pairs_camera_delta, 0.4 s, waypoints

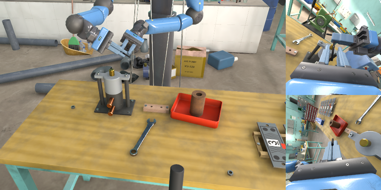R -82 -173 956, 85 51 12, -51 86 3, 5. L -79 -190 1010, -30 67 -68, -86 -50 -12, 26. Base. Camera 662, -2 -81 -58

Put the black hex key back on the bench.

R: position x=+0 y=+0 z=-1 grip=+18 | L: position x=+0 y=+0 z=+0 grip=-26 | base forward=+0 left=+0 turn_left=+0.0
